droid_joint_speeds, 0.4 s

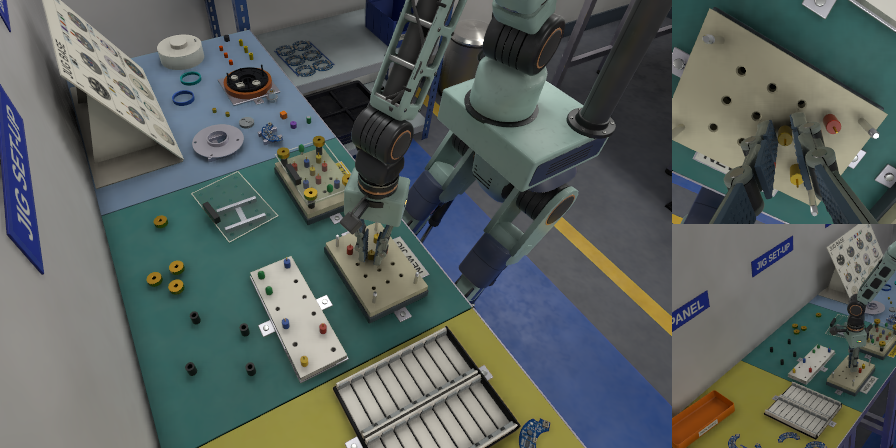R joints -15 28 1 123 -1 28 -26, 410 112 56, 0 0 -100, 68 -73 0, 16. Torso joints 353. Base. Camera 724 527 756, -32 -56 -77, -87 49 0

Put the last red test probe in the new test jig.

[0.00, -0.10, 0.01, -0.13, 0.00, 0.23, 0.00, 0.82, 0.000, 0.000, 0.000, 0.000]
